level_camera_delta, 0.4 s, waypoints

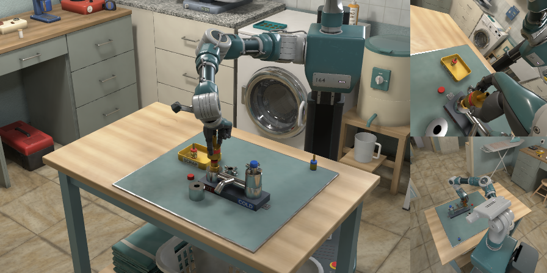R 15 848 1530, 1 100 0, 32 0 95, 35, tips 15 22 124, 24 71 125, 6 72 125, -10 43 56, -22 42 51. Base. Camera 1001, -1 47 88, 100 1 0

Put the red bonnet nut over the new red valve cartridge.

R500507500500500500485t501515497i500494499m500492498r500500500l501499501 B500500500
